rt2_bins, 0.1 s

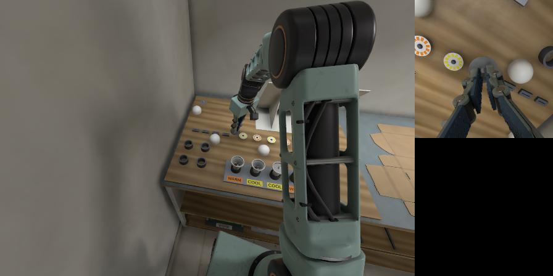R 548 217 122, 7 9 -99, -80 60 0, 8. Base. Camera -7 161 693, 61 22 -77, 34 -94 0

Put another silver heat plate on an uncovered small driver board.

0 111 122 130 128 128 128 245 128 128 128
